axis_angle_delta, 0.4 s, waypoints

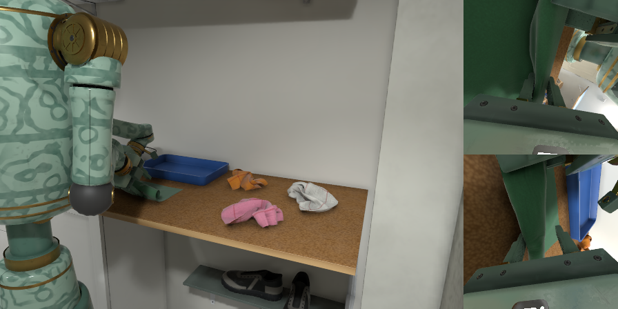R 379 -47 41, 71 0 -71, 71 -1 71, 58. L 374 61 39, -71 0 -71, -71 1 71, 25. Base. Camera -486 -799 440, 87 42 -25, 43 -90 1

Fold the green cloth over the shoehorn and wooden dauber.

right position: 0.1 0.0 -0.2; gripper: 5.3
left position: 0.0 0.0 0.0; gripper: 2.3
base: 0.0 0.0 0.0
